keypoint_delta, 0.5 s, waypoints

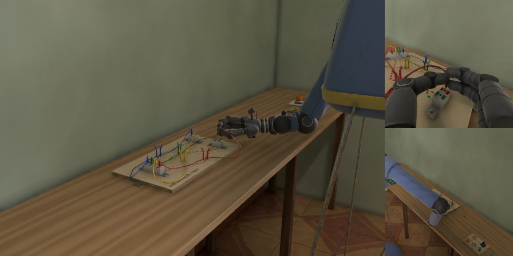R 103 512 1577, -99 8 6, 5 -14 99, 0, tips 0 -12 159, 15 2 159, -15 8 161. Base. Camera 604, 0 31 95, 100 0 0

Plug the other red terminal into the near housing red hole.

R491514501501500495501498504t500504497i500499499m500495497 B500500500
